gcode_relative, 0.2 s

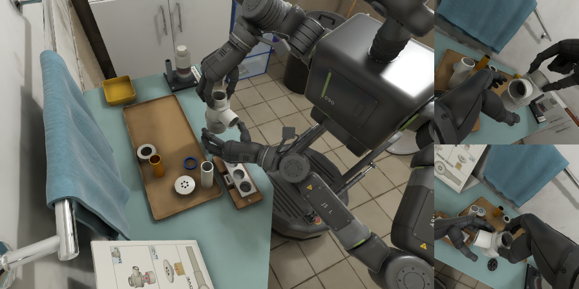R 443 -176 955, 2 2 -100, 99 -12 1, 33, tips 16 23 124, 23 71 125, 4 70 125, -10 43 56, -22 41 51. L 447 -144 869, -19 -96 -20, -98 20 0, 88, tips 15 3 124, 21 -100 126, 4 -100 126, -13 -96 122, -27 -96 107. Base. Camera 714 182 1392, -35 -45 -82, -82 57 4

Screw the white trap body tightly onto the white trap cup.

T1 G91 G1 X-0.3 Y0.7 Z-12.2 A0.0 B0.0 C8.4 S17.5
T1 M100 (thumb) -1.3 -0.8 1.0
T2 G91 G1 X6.7 Y45.8 Z5.7 A0.8 B-0.1 C1.3 S85.3
T2 M100 (index) 0.0 1.6 0.0
T2 M100 (middle) 0.0 2.6 0.0
